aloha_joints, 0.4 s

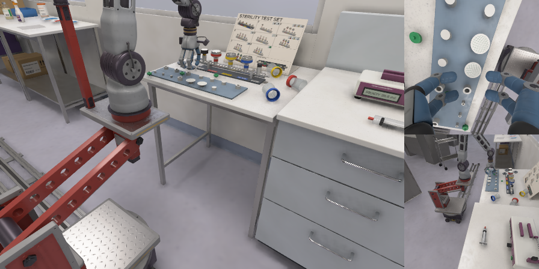R joints 7 4 134 0 42 157, 649 -41 947, -1 0 -100, -96 -27 0, 46, tips 19 -31 131, 18 31 130, -18 31 130, -18 -31 131. Torso joints 354. Base. Camera -240 -769 1316, 67 50 -55, 60 -80 0
[0.120, 0.077, 2.341, 0.005, 0.730, 2.742, 0.37, 0.019, -0.031, 0.131, 0.018, 0.031, 0.130, -0.018, 0.031, 0.130, -0.018, -0.031, 0.131, 0.354, 0.000, 0.000, 0.000]

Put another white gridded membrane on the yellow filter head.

[0.125, 0.087, 2.355, 0.008, 0.706, 2.743, 0.37, 0.019, -0.032, 0.131, 0.018, 0.031, 0.130, -0.018, 0.031, 0.130, -0.018, -0.031, 0.130, 0.354, 0.000, 0.000, 0.000]
